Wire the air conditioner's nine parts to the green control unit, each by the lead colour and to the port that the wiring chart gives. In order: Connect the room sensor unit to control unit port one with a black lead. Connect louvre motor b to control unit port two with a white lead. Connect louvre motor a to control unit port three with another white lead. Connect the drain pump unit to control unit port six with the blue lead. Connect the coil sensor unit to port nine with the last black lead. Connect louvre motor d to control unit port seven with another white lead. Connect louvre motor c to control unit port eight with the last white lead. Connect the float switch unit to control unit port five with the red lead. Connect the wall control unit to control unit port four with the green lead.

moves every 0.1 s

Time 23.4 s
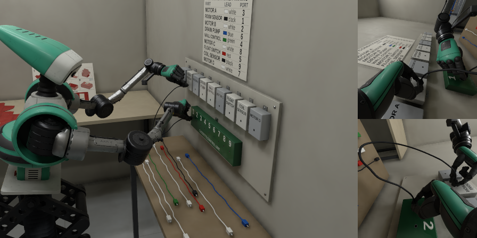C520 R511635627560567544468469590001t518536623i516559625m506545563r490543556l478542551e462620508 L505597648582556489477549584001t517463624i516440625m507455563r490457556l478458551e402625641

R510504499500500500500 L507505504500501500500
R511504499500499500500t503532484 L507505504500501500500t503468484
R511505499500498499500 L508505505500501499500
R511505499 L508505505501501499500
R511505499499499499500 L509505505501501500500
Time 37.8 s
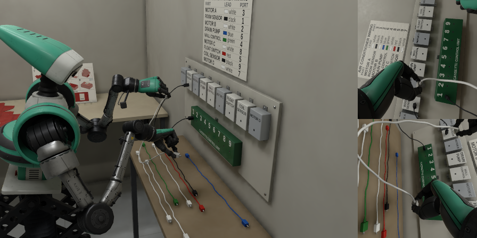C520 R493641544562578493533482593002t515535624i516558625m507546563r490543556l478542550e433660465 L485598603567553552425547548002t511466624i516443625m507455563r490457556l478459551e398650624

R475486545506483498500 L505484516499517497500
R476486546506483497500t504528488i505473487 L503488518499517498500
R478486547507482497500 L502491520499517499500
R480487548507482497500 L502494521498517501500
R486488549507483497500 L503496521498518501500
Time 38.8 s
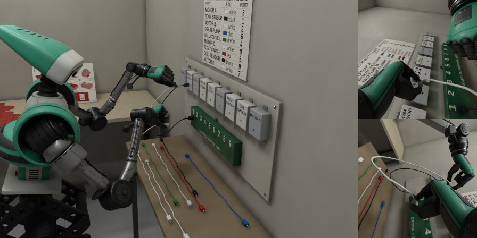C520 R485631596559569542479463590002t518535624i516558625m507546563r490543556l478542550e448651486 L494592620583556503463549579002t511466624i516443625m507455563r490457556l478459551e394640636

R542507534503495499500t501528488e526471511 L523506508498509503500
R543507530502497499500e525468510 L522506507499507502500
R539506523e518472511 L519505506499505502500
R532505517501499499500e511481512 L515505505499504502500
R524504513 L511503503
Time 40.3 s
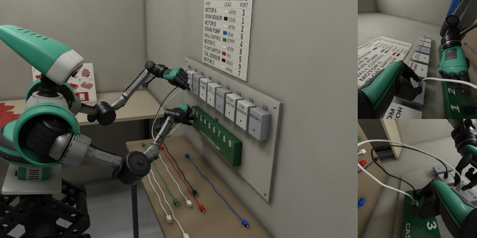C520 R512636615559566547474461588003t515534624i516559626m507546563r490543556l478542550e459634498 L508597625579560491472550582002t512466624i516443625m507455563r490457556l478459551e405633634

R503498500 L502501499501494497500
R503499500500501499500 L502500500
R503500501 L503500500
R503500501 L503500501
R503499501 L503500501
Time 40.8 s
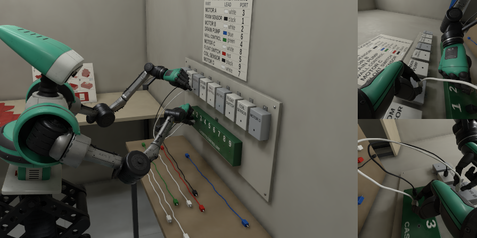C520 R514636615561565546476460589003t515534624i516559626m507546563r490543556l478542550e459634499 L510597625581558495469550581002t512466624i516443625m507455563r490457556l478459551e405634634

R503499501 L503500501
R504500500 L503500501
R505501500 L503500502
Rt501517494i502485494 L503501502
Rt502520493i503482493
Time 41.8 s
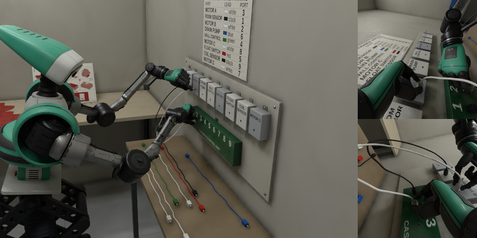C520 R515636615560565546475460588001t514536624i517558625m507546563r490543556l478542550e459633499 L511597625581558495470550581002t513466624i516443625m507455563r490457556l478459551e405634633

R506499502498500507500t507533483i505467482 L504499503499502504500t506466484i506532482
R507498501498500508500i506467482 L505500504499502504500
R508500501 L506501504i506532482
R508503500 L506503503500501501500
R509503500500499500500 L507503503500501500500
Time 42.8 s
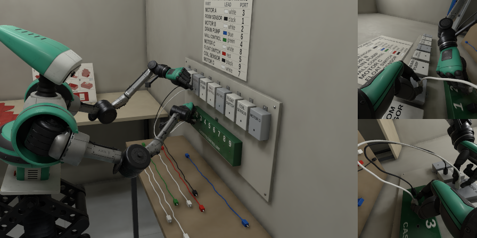C520 R516635616554569548474460588001t518536624i516558625m507546563r490543556l478542550e460629502 L511596626580560489474550583002t514466624i517443625m507455563r490457556l478459551e408630633

R512505500499503501500 L510504503500497501500
Rt501533484 L510504503500496502500
R512505500 L510505504500498501500
hold
hold
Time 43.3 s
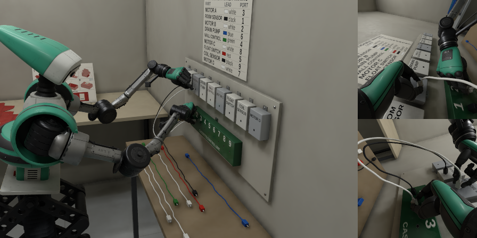C520 R516635616554570547475460588001t519536624i516559625m507546563r490543556l478542550e460629502 L511596626579560490472550582002t515466624i517443625m507455563r490457556l478459551e408630633

R512506498500496499500 L510507502501494499500
R513507496501491497500 L511507500501490497500
R513507495501491498500t499533484 L510507501501494498500
R513506496500494499500 L509505503500500499500
R512506499500500499500 L508505504500499499500t504465483
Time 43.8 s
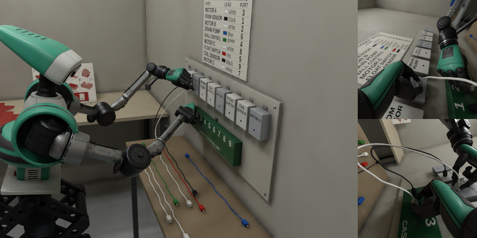C520 R517635616550568554464459584001t518536623i516559625m507546563r490543556l478542550e461629502 L512597626581558497468550581002t514466624i516443625m507455563r490457556l478459551e407632633

R508505501500504498500 L508506502501495499500
R508504500500505500500 L508505502500495501500
R509504500499503502500
R509504500499502502500 L508504503499499502500
Rt501532484i507465481 L508505503500499502500
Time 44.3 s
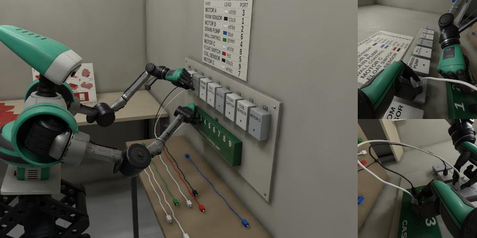C520 R517635616552568552467460585001t517536624i516559626m507546563r490543556l478542550e461629502 L513597626582558499465550579002t513466624i516443625m507455563r490457556l478459551e406633633

hold
hold
R507503500499502501500t500531485i506466482 L506504502t505467485i506531483
R505502500499504501500t500529486i506468483 L505503502500500501500t504469486i505529484
R504502500499505500500t499528488i505470485 L504502501500501501500t504470487i505528486
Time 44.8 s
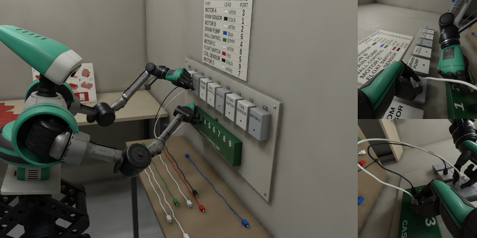C520 R517635616552569551469460586001t517536624i516559626m507546563r490543556l478542550e461629501 L513596626581559500464550579002t513466624i517443625m507455563r490457556l478459551e406633633

R502502500500505499500t499527488 L503502501t504471488i505527487
R501502500500504499500t500526488i505471486 L501502501500502500500t503472488i504526487
R500501500500503499500t500526489i504472487e501500496 L500501500500503499500
R498500500500502499500 L499500500t504473489i505525487
R497500500500502499500t501525489 L498500499i504525488
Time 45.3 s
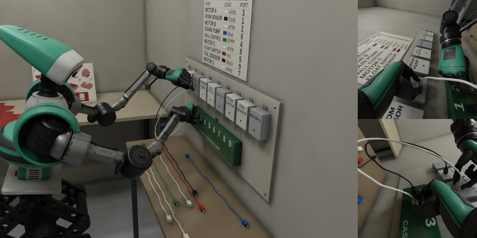C520 R517635616556568547474460588002t515535624i517559626m507546563r490543556l478542550e461629500 L512597626581558497467550580002t513466624i516443625m507455563r490457556l478459551e406633633

L498499498
R498499499
hold
Rt503525490i503473487
Rt504522491i503476489 L498499499t504476491i503522490
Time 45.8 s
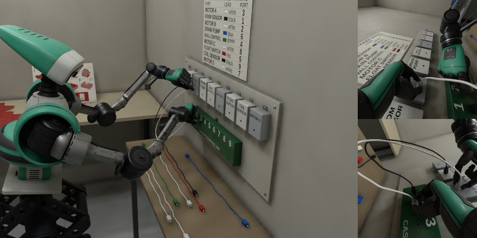C520 R517635616557568547475460588002t513536624i517559626m507546563r490543556l478542550e461630499 L512597626581559497467550580002t512466624i517443625m507455563r490457556l478459551e406633633

Rt502510497i501488496 Lt502489497i501510496
R499499500t500500499i501500500 L499499499t500501500i501500500
R500499500t500499500i501501500 L500499500i500499500
Rt500499500i501502500 Lt500501500i500499500
R496495496t500499500i500502500 L495496500t500501500i499498500
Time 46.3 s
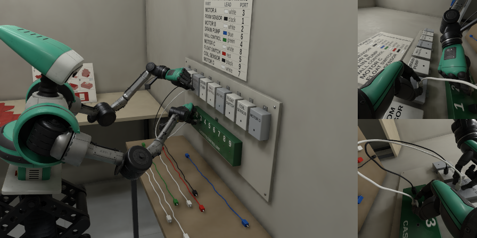C520 R516635616557568547475460588005t513533624i517561626m507546563r490543556l478542550e461630500 L512596626581558497467550580006t512468624i517441625m507455563r490457556l478459551e406633633

R490488491t500497500i500504500 L486490501t500503500i500497500
R481483486502501499500t501495500i499504500m500499505r500498504l501499503 L478486501500499501500t502505500i499495500m500502503r500502503l500500503
R472481483503503498500t502496500i499503499m500498507r500499503 L473486501500497502500t502503500m500501503r500501503l500501503
R463482481504505497500i498501499m499498507r500498507l501498506 L471487502501495502500t502501500i499497500m499501508r500502506l501502506
R457482480506507496500m499500506r500499504l500499503 L470489502501493502500m499500507r500501504
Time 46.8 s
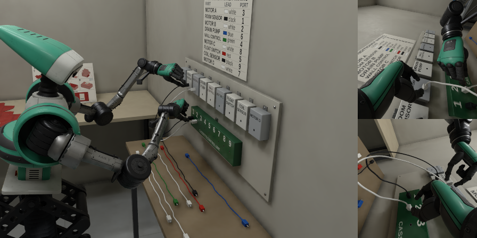C520 R505627609561564547477458588011t515528624i516565625m507543569r490542560l478540554e460635491 L501591626580560500463549579012t514473624i516435625m507456567r490458560l478460555e400633637

R453483480507508495500i499500500m500500502r500500504 L469491502500492503500l500500503
R452483480508508495500m500500502r500500502l500500502 L470493502500491503500t501500500i499500500m500500503r500500502l500500502
R452484478508509495500m500500502r500500502 L469494504501490504500m500500502r500500502l500500502
R452486476507511495500r500500502 L468498505501489505500m500500502r500500502
R456491473505514497500m500500502r500500502l501500502e476522497 L464504510500487506500r500500502
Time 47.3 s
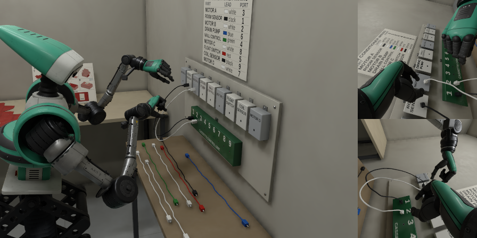C520 R481619598573552545486448584012t515528624i515566625m506543573r490541565l478539558e447652486 L485588629575564515447546571012t515472624i515434626m506457573r490459564l478461559e390635643

R462497470504516498500r500499501e480517495 L462512516500486507500
R473504468502517500500r500499501e479516496 L462519521501485508500r500501501
R483511468500518502500e478517498 L465525524501484510500
R493516470498518504500 L468530527501484510500
R500520471496518505500 L471533528500484510500
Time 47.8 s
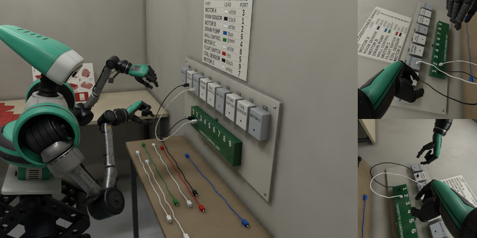C520 R469622581583551523511445583011t515528624i515566625m506543574r490540566l479539559e437660483 L465598640559573534424536554012t515472624i515434626m506457574r490460566l478461559e372639646

R506522473495517506500 L473534529500485510500
R510524474494517507500 L475535529500485510500
R513526474494517508500 L476538529501485510500
R515527473494517508500 L477539528501485509500
R517527472494517507500 L478540526501485509500
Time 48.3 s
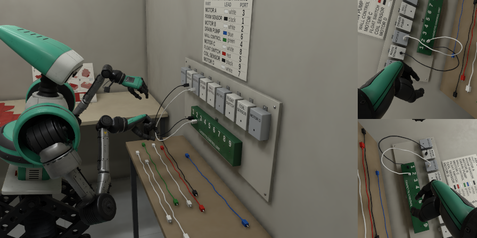C520 R474634565578562494541456580011t515528624i515566625m506543574r490540566l479539559e430664481 L451617655536581547408523531012t515472624i515434626m506457574r490460566l478461559e357646641

R518528472494516507500 L479541523502485509500e480514484
R519528472494516508500 L481542519503484509500
R521528471494517508500e490504498 L483543515503484508500
R522528470494517508500e492503498 L485545510504484507500
R524529469494516508500 L487547504505484506500
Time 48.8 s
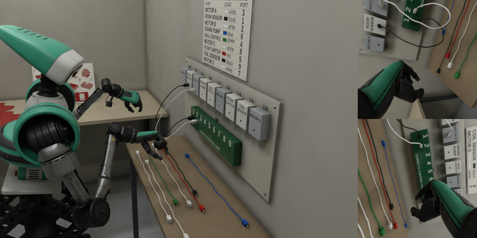C520 R484649549563570466568471567011t515528624i515566625m506543574r490540566l479539559e426666478 L440640665510582556401509504012t515472624i515434626m506457574r490460566l478461559e346652632

R527530468494515508500 L491548496507483505500
R529529467494515508500 L496548488508483504500
R530529467494515508500 L503548483508484503500
R531529469494515508500 L510547482508486503500
R529528474494515508500 L522540486507488503500
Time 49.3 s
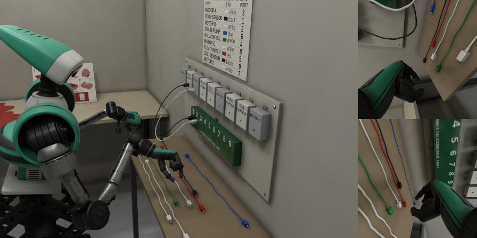C520 R498665531540572444587489547011t515528624i515566625m506543574r490540566l479539559e426666476 L439664660487574566403504476012t515472624i515434626m506457574r490460566l478461559e343659622

R525525480495514507500 L534531491505491503500
R520520487496511505500e513494505 L541520496503495502500
R515515493497508503500e513494503 L541512500501498502500
R509510496498506502500 L535506502
R506507498499505501500 L528503502
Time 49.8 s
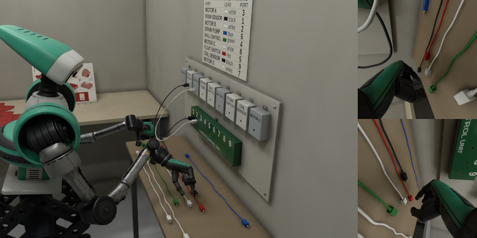C520 R507675524522571433595499530011t515528624i515566625m506543574r490540566l479539559e431663480 L458674658477570568406501467012t515472624i515434626m506457574r490460566l478461559e364663620

R505505499499504501500 L521502502
R504504499 L517501502499500500500
R502503499500501500500 L511501501
R501501500500501500500 L505500500
R500500500
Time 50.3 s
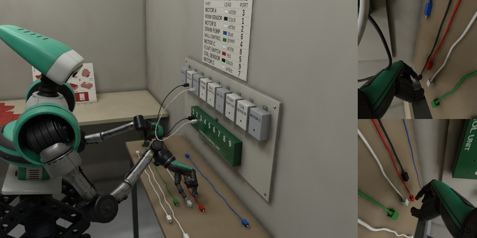C520 R509677524518570431597501526011t515528624i515566625m506543574r490540566l479539559e432663482 L465675658477570567406500467012t515472624i515434626m506457574r490460566l478461559e372663619

hold
hold
hold
R499508500500498500500 L500507500500501500500
R499515500500496500500 L499515500
R500517500 L499518500
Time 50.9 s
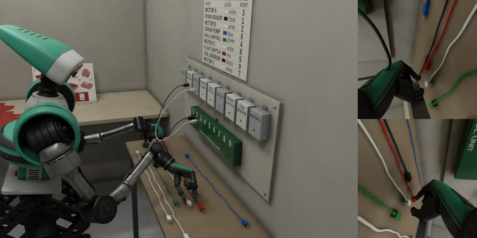C520 R508680524519570432596501528011t515528624i515566625m506543574r490540566l479539559e431663481 L465678659477570567405500468012t515472624i515434626m506457574r490460566l478461559e371663619

R500515499 L499515500
R500513499 L500512500
R500510500 L500510500
R500505500
L499502499
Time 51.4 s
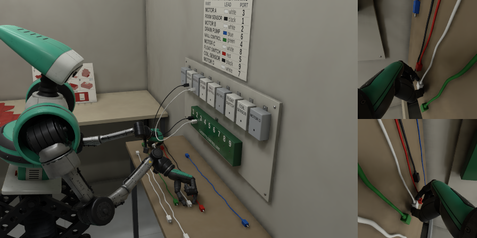C520 R509686523520570432596501529011t515528624i515566625m506543574r490540566l479539559e430664480 L465684659477570567405500468012t515472624i515434626m506457574r490460566l478461559e369664618

Rt501503500i501496499r500500499
Rt501509498i501491497m500500497r500500497l500500498 L500500500
Rt502514497i503485496
Rt502514496i502486496m500500497r500500497l501500497 Lt500498500i500503500
Rt503520492i504480492m500500497r500500497 Lt500495500i500505500
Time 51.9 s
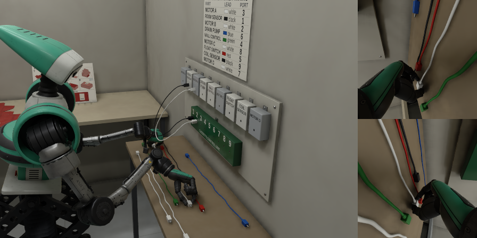C520 R509686523520570432596500529002t515534623i516560624m507543571r490540563l479539557e429664480 L465684659478570567405500468011t515472624i515435626m506457574r490460566l478461559e369664618

Rt503522491i504478490m500500497r500500497l501501498 Li500506500
Rt503523491i504476490m500500497r500500497l500500498 Lt500496500
Rt503522491i503476489m500500497r500500497l500500498 Lt501496499i501505498
Rt503520492i504479491m500500497l500500498 Lt501487496i502514495m500500498r500499498l501500498
Rt503522491i504478490m500500497r500501497l500501498 Lt501489497i502512496m500500497r500500497
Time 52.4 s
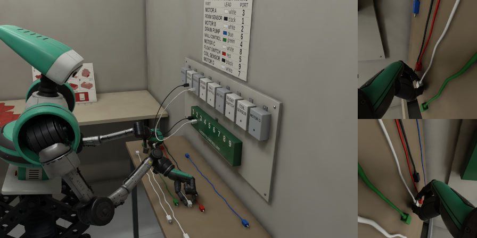C520 R509686523520570432596500529001t515535623i516559624m507543566r490540559l479540554e429664480 L465684659478570567405500468003t515467624i516441625m506456574r490460565l479461559e369664618

Rt503524490i504477489m500500497l500501498 Lt501489497m500500497r500500497l501500497
Rm500501498 Lt501488496m500500497r500500497
Rr499501499l500501499 Lt501489497m500500497r500500497l501500498
R499503501 L501500500t501490497i501509497m500500497r500500497l500500498
Lt501491497m500500497r500500497l500500498
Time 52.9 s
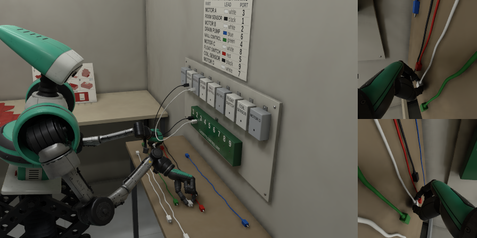C520 R509685523521570432596500529001t513535623i519559624m507544563r490541557l478541551e430664480 L465684659478570567405501468003t515466624i516441625m506456569r490460561l479460555e369664618

Rt506523490m500501499r500502499 Li501508497m500500497l500500498
Lt501490497i501510497m500500497r500499498l500499498
Lt502488496i502511496m500500497r500499498l500499498
Li502512496m500500497
Rt507523491i502476489 Lm500499498r500499499l500499499
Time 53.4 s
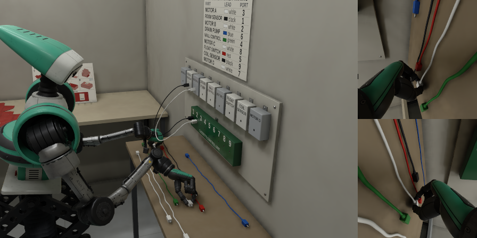C520 R509685523521570432596500529001t513536623i519559624m507545563r490543556l478542551e430664480 L465684659478570567405501468003t515466624i516441625m506456564r490459557l478459552e369664618

Ll500499499
hold
Lr499499499
Rt506524490i505478490
hold
R500499500 L500498500
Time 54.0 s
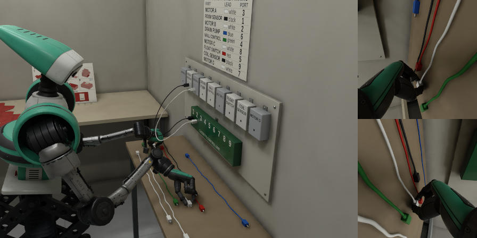C520 R509686523520570432596500529002t515535623i516558624m507545562r490543556l478542551e429664480 L465684659478570567405501468003t515466624i516441625m506455563r490458556l478458551e369664618

R499490500 L499489500
R499479500500499500500 L497479499500501500500
R497467500501497499500t502517494i503484494l500500499 L489471496499504500500
R494463500502494499500t499509497i501492497 L479469492497507500500
R490467501503490499500 L465476488494511500500t501486496i502514495r500499500
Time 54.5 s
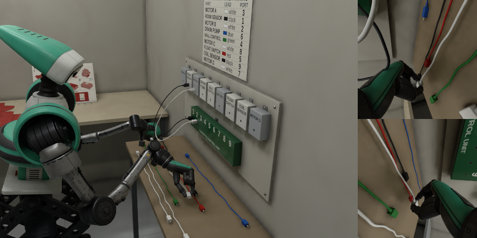C520 R508674524524571434594499534003t518534623i516559624m507545562r490543556l478542551e431663479 L461674657482572567404500473003t515466624i516441625m506455563r490458556l478458551e366663620

R488474502504487499500t500512496i502489496e499499482 L455484486492515501500t501483495i503516494
R485479505504484499500t500510497 L455487488492518501500t502480493i504519492
R483479510504483499500 L462484493492518500500t502478492i504522491
R480479516505483500500t500513495i502486495 L472479500492518499500t503476490i503525489
R477476523505482500500t501516494i503484494 L481472508492518498500t504473488i503527486
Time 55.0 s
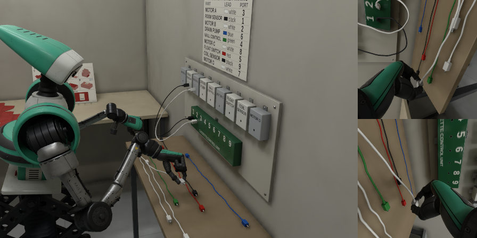C520 R501663528540575447583495556003t517534623i516559624m507545562r490543556l478542550e429664471 L443666652499579561400499500002t514465624i518442625m506455563r490457556l478458551e339656624

R474474529505482500500t500513495i502487495 L491465516492518497500i504527487
R472472533506482500500t501516495i503484494 L499459521493518496500e501487517
R473471534506481500500t500514496i502486495 L506455522493518494500t505473488
R475472534506481500500t501516495i503484494 L511454520494517493500
R478474533506481499500t501519493i503481492 L516453516495517492500
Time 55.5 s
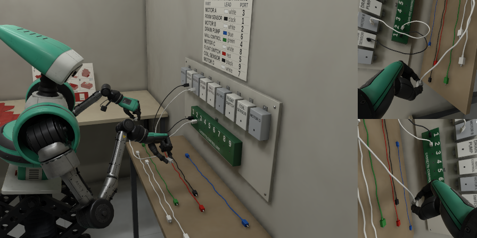C520 R487648546555579473557487581003t516534624i516559624m507545562r490543556l478542550e430663476 L443644660526585545407509535002t514465624i516442625m506455563r490457556l478458551e340648634

R481476532507481499500t501521491i503478490 L519453512496517492500
R484477530507482498500t502524490i504476489 L522453508496517491500
R487478528508482498500i501476488 L525454505496517490500
R489479527508482498500t506524490i500474487 L527454503497516489500
R492480526508482498500i504475488 L529455501497516488500
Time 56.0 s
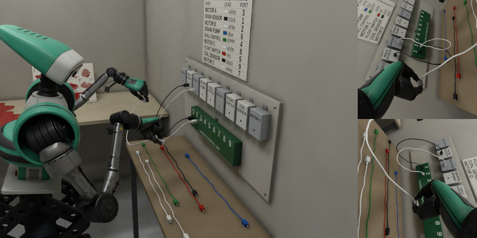C520 R479636563562578503527475593002t513535623i517558624m507545562r490543556l478542550e433662481 L456620664551581528425526560002t514465624i516442625m506455563r490457556l478458551e353637647

R497483528508482497500e516491496 L531456500497516488500
R504486529509482497500e520488492 L534459500497516488500e538480512
R515490532509482497500 L536463501497516489500e545483507
R525494535508483496500 L538470502497515489500
R536500535508486496500 L536479504498513491500
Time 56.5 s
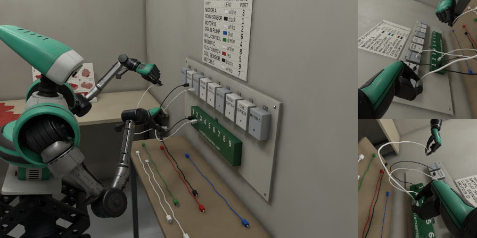C520 R481630579561573530499463593002t515534623i516558624m507545562r490543556l478542550e441657481 L472601664569572509449541575002t514465624i516442625m506455563r490457556l478458551e373627652

R543506533507488497500 L533488505498511493500
R547509530506491497500t506526489 L528495505498508494500
R546510527505493497500 L525499504499507495500
R540510523504494497500e519481505 L520501503499505496500t506476490i505524489m500500499
R533509518504496497500e518480503 L516500503500504497500t505483494i503517493r500499499
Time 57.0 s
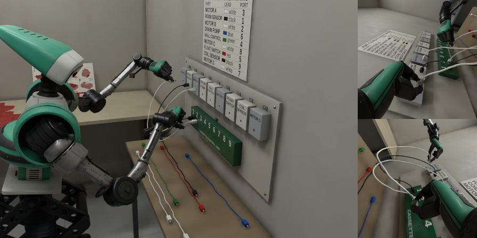C520 R503633596557566548480454587002t516534624i516558624m507545562r490543556l478542550e450649486 L488596666577564493467548582002t514465624i516442625m506455563r490457556l478458551e391620649

R526507512503497498500e512485504 L511501502500502498500t504489496i502512496
R519505508502498499500t502526489 L508500501500502499500t502489496
R515504507501498499500t502523491i504478491 L507500502
R513503507501499499500t500515495i502486495e507490504 L506499502500501499500t500488496
R509503504t500511497i501490497e506492501
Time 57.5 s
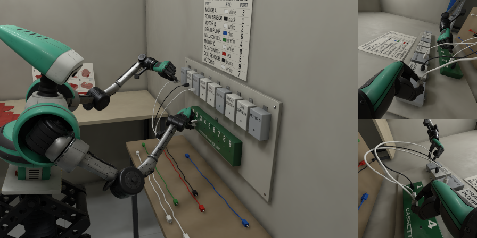C520 R514635602556563553474452584002t517534624i516558624m507545562r490543556l478542550e455642489 L493596667578562490472549583003t517466624i516441625m506455562r490456556l478458551e396617648

R504501501 L501500500
hold
Ri502489496
hold
hold
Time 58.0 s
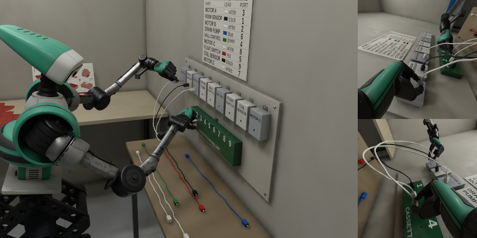C520 R516636603557563554475451584003t516534624i516559625m507545562r490543556l478542550e456641489 L494596667578561490473549583003t516466624i516441625m506455562r490456556l478458551e396617648

R501501500501498497500 L502501502500503497500
R503501499502498494500 L505501503501505495500
R505501499502499495500 L505501502501503496500
R504500500 L504500501
R503499501 L503499501
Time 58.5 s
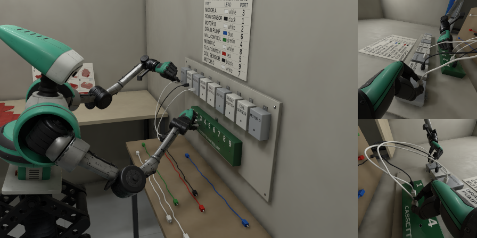C520 R517636603559558556470451582003t516534624i516559625m507545562r490543556l478542550e456642488 L496597668581557487479550584003t516466624i516441625m506455562r490456556l478458551e399615647

R502499502 L503499501
R503500501 L503500501
R503500501500499500500 L503500501
R504501500 L503501501t500489497
R504502500500498499500t501513496i502488496 L504501501500500499500t500486495i503516494
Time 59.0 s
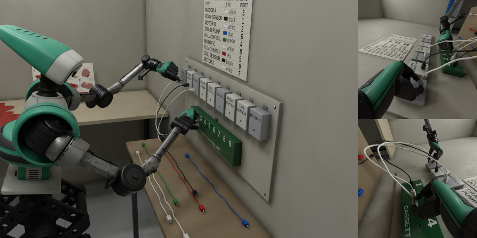C520 R518636603559558557469451582003t516534624i516559625m507545562r490543556l478542550e456641489 L497597668581557487479550584003t516466624i516441625m506455562r490456556l478458551e400613646

R504501500t500516494i502485494 Lt500482494i503518493
Rt501519493i503482493 L503501501t501480492i504521491
Rt501521491i504480491 Lt501477491i504524490
Rt501523490i504477489 Lt501474489i501526487
Rt501526489i502474487 Lt503473488i497526486
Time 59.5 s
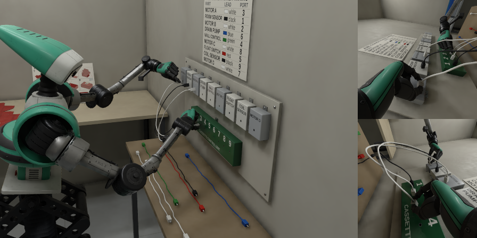C520 R519636603559557557468452581002t516535623i522558625m507545562r490543556l478542550e457640489 L497597669581557487479550584001t514465623i519443625m506455562r490456556l478458551e401613646

L501498499i502526487
Rt503525489 L499498499500500500500t505473488i503525487
Ri503477489 L498498498
L497499498
L497499499
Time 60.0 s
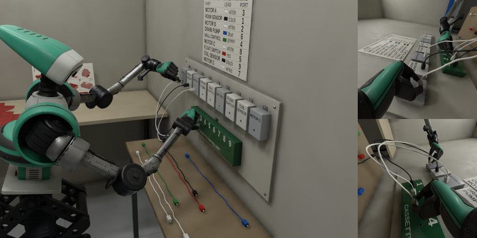C520 R519636603558557557468452581000t516536623i517557624m507545562r490543556l478542550e457640489 L496597668581557487479550584002t515466624i516442625m506455562r490456556l478458551e400614646

L497499499t504478491i503521491
L496500499t504486495i502513495
L495500498t504489496i497512495
L496500499t507490497i493513494
Rt501522491i505475488 Li499513495
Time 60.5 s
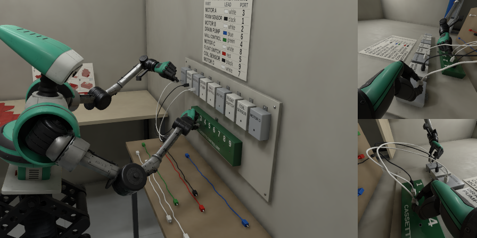C520 R519636604558557558468452581000t517537623i516557624m507545562r490543556l478542550e457640489 L494597668581557487479550584003t514466623i517441625m506455562r490456556l478458551e398616647

Li501511496
hold
Lt500487496
L501500500500502501500
L504499500499505504500
